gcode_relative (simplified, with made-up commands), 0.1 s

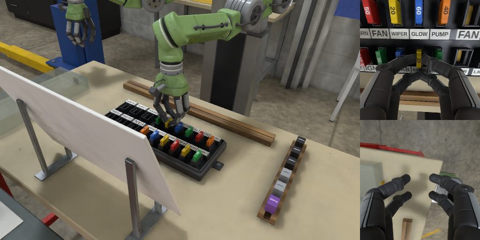R 412 -451 117, 0 0 -100, -98 -17 0, 32, tips 18 -24 146, 18 24 146, -18 24 146, -18 -24 146. L 574 102 59, 2 5 -100, -2 -100 -5, 1, tips 18 7 144, 18 -10 145, -18 -4 145, -18 4 144. Base. Camera 1112 459 530, -69 -42 -59, -54 84 4

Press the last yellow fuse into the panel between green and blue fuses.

T1 G91 G1 X0.0 Y0.0 Z0.0 A0.0 B0.0 C0.0 S32.7
T2 G91 G1 X0.1 Y-0.1 Z2.3 A0.0 B0.0 C0.0 S0.0
T2 M100 (thumb) -0.2 7.9 8.0
T2 M100 (index) 0.0 -10.1 13.5
T2 M100 (middle) 0.0 -9.0 13.5
T2 M100 (ring) 0.0 8.9 14.4
